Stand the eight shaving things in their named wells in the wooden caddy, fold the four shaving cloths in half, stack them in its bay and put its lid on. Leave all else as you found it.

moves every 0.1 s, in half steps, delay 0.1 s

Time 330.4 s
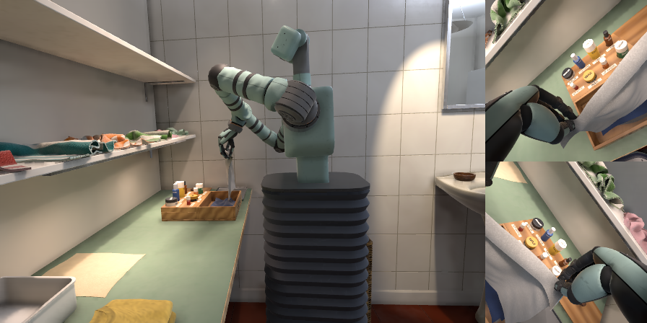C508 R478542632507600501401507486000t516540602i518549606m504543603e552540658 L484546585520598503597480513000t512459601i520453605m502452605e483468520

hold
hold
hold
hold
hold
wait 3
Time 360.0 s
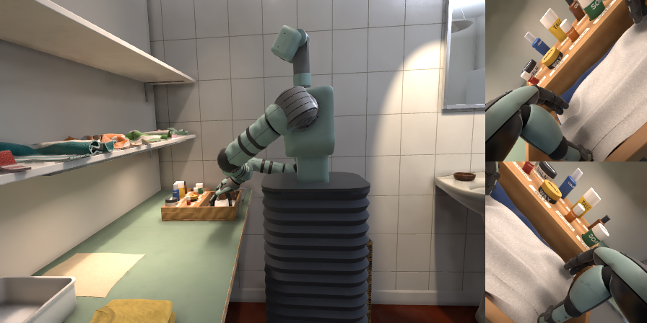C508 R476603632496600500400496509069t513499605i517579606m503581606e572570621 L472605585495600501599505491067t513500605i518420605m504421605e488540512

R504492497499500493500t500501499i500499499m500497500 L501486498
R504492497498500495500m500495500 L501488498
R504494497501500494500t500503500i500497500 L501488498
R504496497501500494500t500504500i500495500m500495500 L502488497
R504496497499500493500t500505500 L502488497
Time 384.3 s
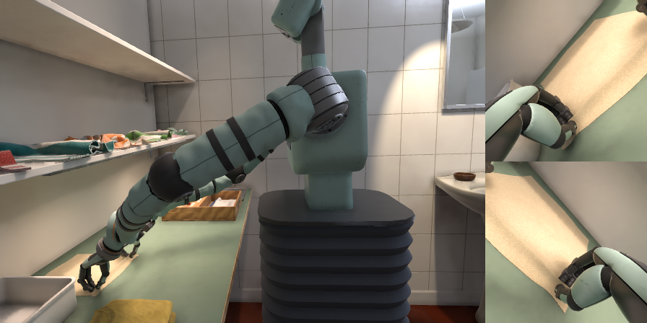C508 R403614484497600500401497511002t514535601i517548603m504552603e491551516 L398613437497600501599503489001t514464601i517451603m504450603e467531389

R502504501t499496502i500501501 Lt499505502m500498502
R503504502t499495502i500502501m500500501 L503504499t499505502i501497502
Rt499495502i500503501m500501501 Lt499505502
Rt499495502i500503501 Lt499505502
Rt499494502 Li500496501
Ri500503501m500501501 Lt499505502
hold
Rt499494502 Lt499506502
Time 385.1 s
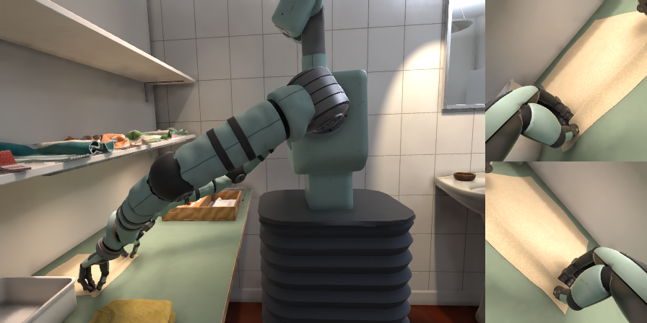C508 R403613484497600500401497511005t513533603i517549604m504552604e491551515 L398613437497600501599503489003t514466602i517450604m504450604e467531389

hold
Rt499493502i500503501 L503504499t499507502m500497501
Rt499492502i501504501m500502501 L503502499t499509502i500496501m500496501
R503504502t499491502i501505501m500503501 Lt499510502i500495501m500495501
Ri500505501 Lt499510502
R503502502t499490502i500506501m500503501 Lt499510502i501496501m499496501
Rt499493502i500502501m500501501 L503502499t499507502i501499501m499499501
Rt500495502i500502501m500502501 Lt499505502i500498501m500498501
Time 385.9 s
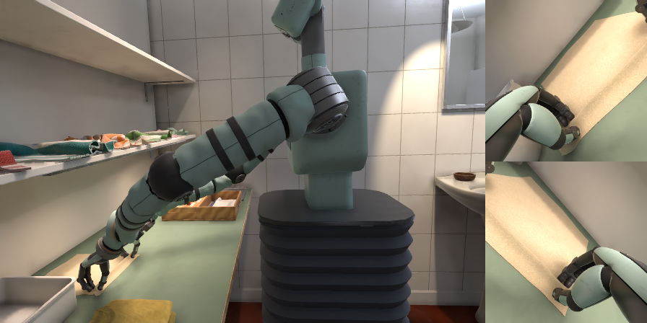C508 R403613484497600500401497511011t513530603i518553605m504553604e491551516 L398613437497600501599503489011t513470603i517447605m504446604e467531389

Rt500503500i500497500m500499500 Lt500498500i500502500m500501500
Rt501509497i500493498m500497499 L503502499t500491498i500506498m500503499
Rt501514495i500490496m500495498 Lt501489496i500508497m500505498
Rt502518493i499488496m500493498 Lt502483493i499512496m500507498
Rt502515493i499490496m500494498 Lt502485493i499510496m500506498
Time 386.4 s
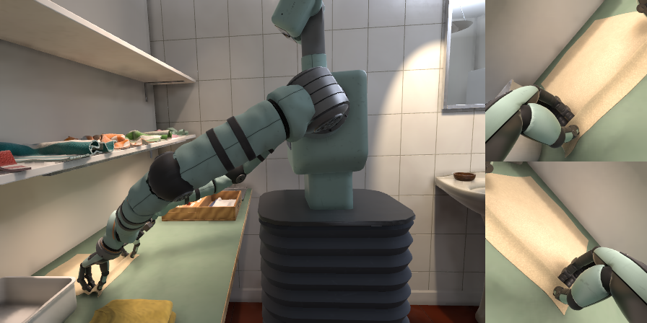C508 R403613484497600500401497511002t513535602i518548604m504552604e491551516 L398613437497600501599503489003t513465602i518451604m503448604e467531389

R502500501t503521489i499486494m500493498 Lt503479489i499514494m500507498
R501502503t503522488i500485493m500493497 L503500499i499515494
Li500514494
Rt503520490i499486494 L500502500t502483492i500513495
Rt501518492i496489496m500494498 Lt502487494i501511496m501502499
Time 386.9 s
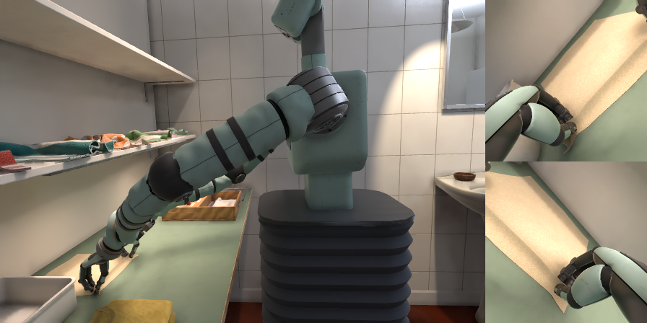C508 R403613485497600501401497511000t515536602i521547604m504549604e491551516 L398613437497600501599503489000t513462602i516452604m503453603e467531389

Rt501519491i496488495m500493498 Lt501486494
Rt503523488i500484493m501491497 Lt502481490i500514494m501504498
Rt504525486i500482492 Lt503478488i500516493m500506498
Rm501491496 Lt503477487i499517493
L502504501t502477486i497517492m500507497
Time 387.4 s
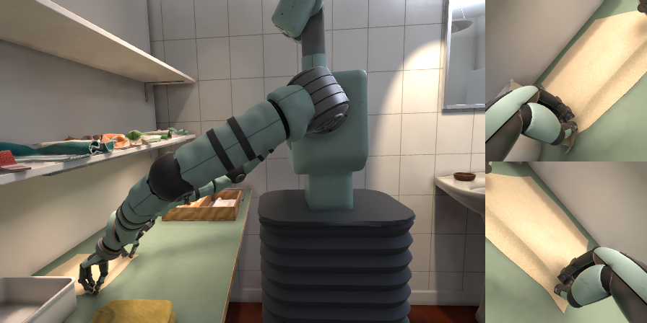C508 R403613485497600500401497511000t514536602i518547604m504549604e491551515 L398613437497600501599503489000t515462602i522454604m504454603e467531389

Rm500490496 Lt501476486i494515493
L503504499498500499500i496517492
hold
Rt504526485i500482491
L502504497
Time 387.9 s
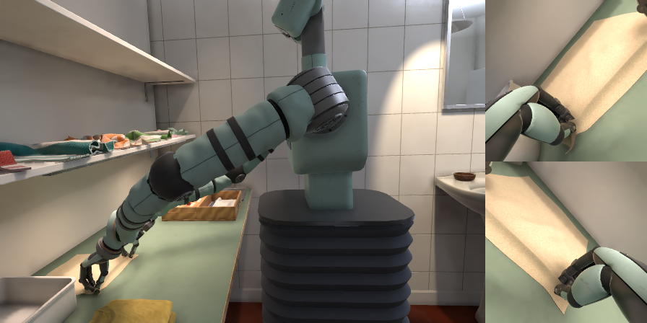C508 R403613484497600500401497511000t513536602i517547604m504548604e491551515 L398613438497600501599503489000t512462602i516453604m503455603e467531390

Li500518491
hold
R503496502 L504496497
R506486501 L507486499t504476486
R513466501 L513466498
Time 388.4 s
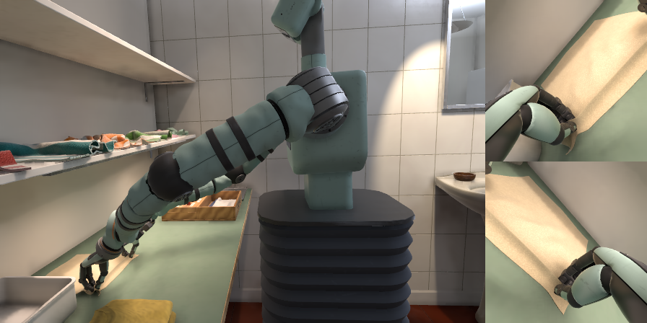C508 R403612484498600500401498511000t513536603i517547604m504548604e492552516 L398612437498600500599502489000t513462602i518453604m504454603e467531388

R522446498499500497500 L522446498499498497500m500507497
R533436498 L534434496
R540430497e517512530 L544430495
R546430496499500497500e512506536 L549430495499500497500
R549434498i500481491e513508526 L549432495e496454461
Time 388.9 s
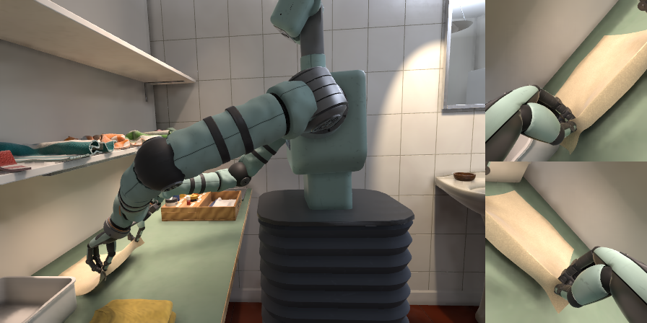C508 R411597484498600500401498511000t514536602i517547604m504548605e496556522 L406598437498600500599502489000t513462602i518453604m503455603e466524378

R549436498500498496500e516512511 L549434495500500496500
R549434495e515512502 L550432496
R550434496e514512496 L550432496500498496500
R550432496502500497500t503526485e507504499 L551434494
R550434496500500496500e498496503 L551434494497500496500t504476486
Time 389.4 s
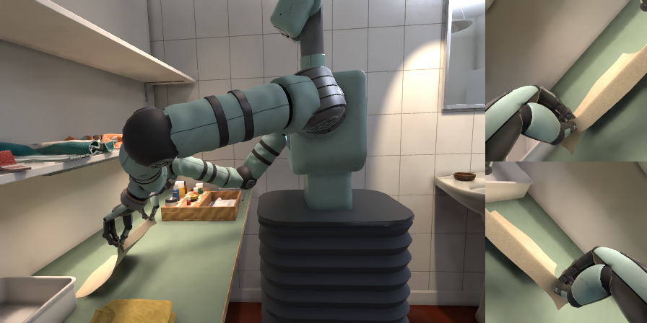C508 R424580483500600499400500510000t514536602i516547604m504547604e501559526 L419580436501600501600500490000t513462602i518453604m503455603e466512367

R548434497500500496500e497498496 L550434496498500495500
R547434501500500496500e493496496 L550432500
R547432506500500496500e487490507 L550430505497500496500
R545430514500500496500e485488506 L546432512498500495500
R540432522501500494500e486490497 L541432521i499519491
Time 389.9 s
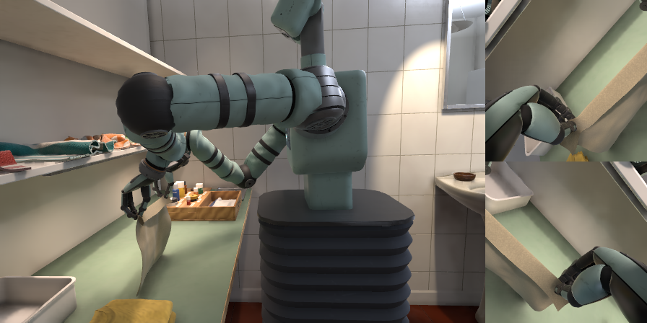C508 R437562483503600499401503510000t513537602i516548605m504547604e501559527 L433562436503600500599497490000t513461602i518453604m503455603e467500362

R538432530501500494500e481484505 L541432530498500495500
R534432533500498496500e465450558 L539432533498500495500
R533436539500498496500e454408614 L538436539498498495500m501507497
R537442548501500494500e465388629 L538440547498498495500t504475486
R540454559e494402613 L540454555
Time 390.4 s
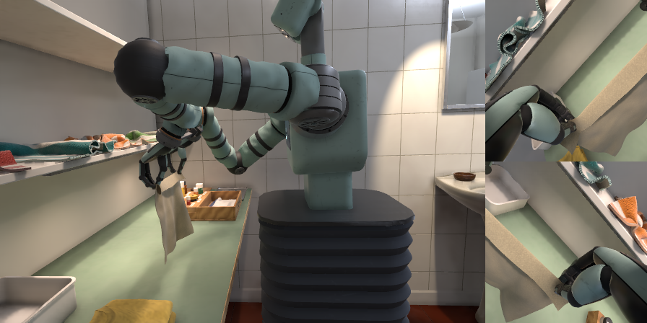C508 R447545492506600500401506509000t513537602i516548605m504547604e494547540 L443545445507600500599493491000t513462602i517453604m503455603e465486368

R539466565498500495500e522426597 L541466562499500497500
R537480569e542452585 L538480567i500520490m501508496
R535490572e557470575 L536492571
R534494574e568476570 L535496572501502498500
R533496576e574486560 L533498571t504475485
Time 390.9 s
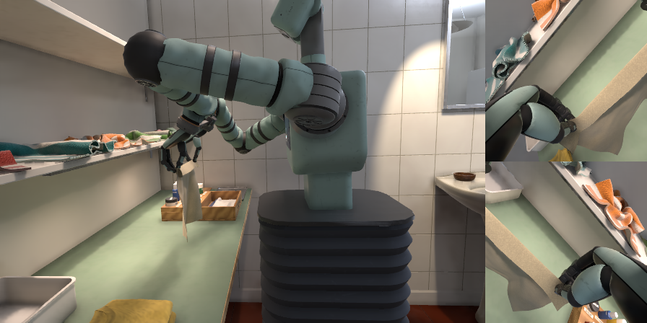C508 R457539510508600499401508508000t513537602i516548605m504547604e501530567 L453539463509600499599491491000t513461602i517453605m503455604e461478387

R532498573e576502545 L533498571501500498500
R533498571501502498500e575512533 L535498572
R532498573e577516527 L535498572
R533500571501500498500e576520520 L534500570
R532498566e568520510 L532500566
